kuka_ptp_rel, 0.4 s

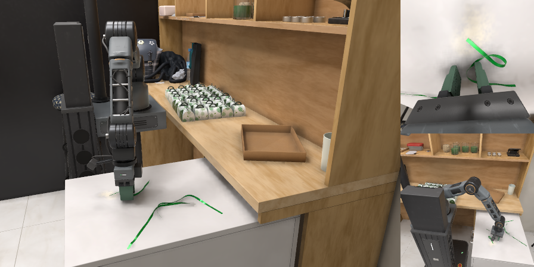R joints 103 55 90 0 35 -88, -53 -486 800, 0 0 -100, 26 97 0, 30. Torso joints 532. Camera -157 -1392 1326, 33 88 -35, 93 -35 0

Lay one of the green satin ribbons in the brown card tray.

PTP_REL {A1 -0.01, A2 0.19, A3 -0.11, A4 -0.01, A5 -0.10, A6 0.01}
